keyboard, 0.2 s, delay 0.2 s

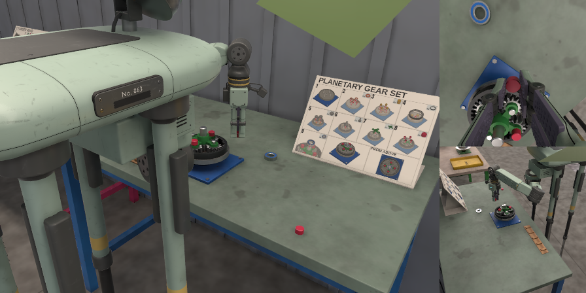R 61 464 1071, 1 100 0, -2 0 -100, 20. Base. Camera 600, 0 44 90, 100 -1 0

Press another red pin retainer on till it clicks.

> a21 f8 e2 x11
